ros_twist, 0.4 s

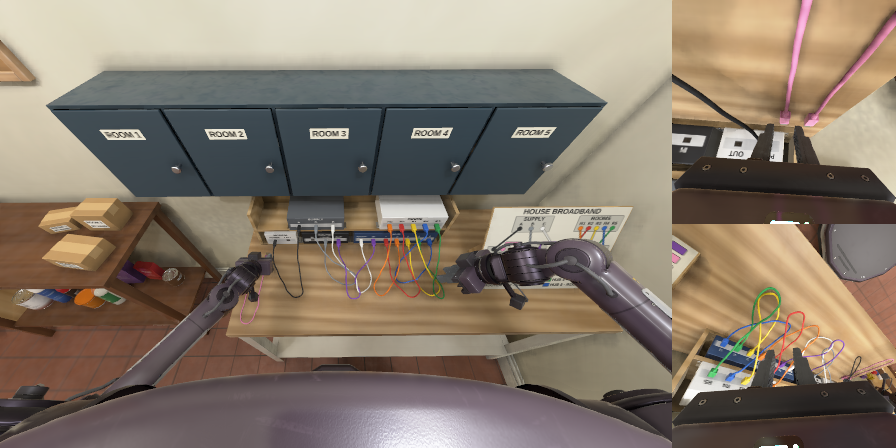R 404 -309 183, 32 32 -89, -70 72 0, 25. L 546 266 34, 74 -1 -67, 1 100 0, 28. Base. Head 0 52. Camera 129 -1 769, 61 0 -79, 0 -100 0

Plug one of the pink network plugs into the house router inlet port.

right_twist: {linear: {x: -0.001, y: 0.000, z: 0.000}, angular: {x: 0.00, y: 0.00, z: 0.00}}
right_gripper: {position: 0.025}
left_twist: {linear: {x: 0.002, y: 0.001, z: -0.039}, angular: {x: 0.00, y: 0.00, z: 0.00}}
left_gripper: {position: 0.028}
cmd_vel: {linear: {x: 0.000, y: 0.000}, angular: {z: 0.000}}
head: {pan: 0.00, tilt: 0.00}
